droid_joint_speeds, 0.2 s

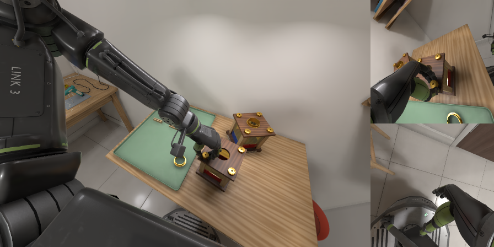R joints -35 14 -5 41 -92 8 -133, -64 -312 445, 37 52 -77, -37 -67 -64, 96, tips 15 -12 123, 21 106 124, 4 106 125, -13 107 122, -28 104 102. L joints 130 29 -134 132 86 -17 26, 321 25 1016, -1 1 -100, -27 96 1, 17, tips 16 -31 124, 24 -62 125, 5 -63 125, -9 -40 61, -21 -40 55. Torso joints 456. Base. Head 19 48. Camera 94 25 1423, 63 22 -74, 32 -95 0

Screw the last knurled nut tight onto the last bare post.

[-0.01, 0.01, -0.02, 0.01, -0.02, -0.01, 0.04, 0.00, 0.000, 0.000, 0.000, 0.000, 0.000, 0.000, 0.000, 0.000, 0.000, 0.000, 0.000, 0.000, 0.000, 0.000, 0.000, -0.54, 0.35, 0.55, -0.26, 1.29, -0.53, -2.05, 0.98, -0.004, 0.029, 0.015, 0.004, -0.019, 0.009, 0.001, -0.013, 0.009, 0.000, 0.000, -0.009, -0.003, 0.000, -0.007, -0.001, 0.000, 0.000, 0.00, 0.00, 0.00]
